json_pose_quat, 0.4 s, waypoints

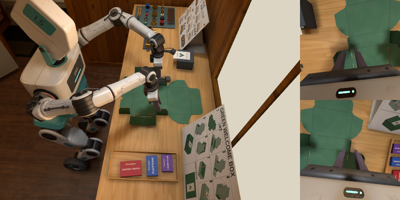R 598 -69 96, 26 2 -97, 8 -100 0, 35. L 579 154 100, 9 1 -100, 8 -100 0, 35. Base. Camera 595 -702 1029, -4 58 -81, 99 11 2
{"right": {"position": [0.598, -0.069, 0.096], "rotation": [0.003, -0.991, -0.039, -0.130], "gripper": 0.035}, "left": {"position": [0.579, 0.154, 0.100], "rotation": [0.001, -0.998, -0.040, -0.045], "gripper": 0.035}, "base": [0.000, 0.000, 0.000]}

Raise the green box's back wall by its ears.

{"right": {"position": [0.610, -0.068, 0.052], "gripper": 0.032}, "left": {"position": [0.583, 0.155, 0.053], "gripper": 0.026}}
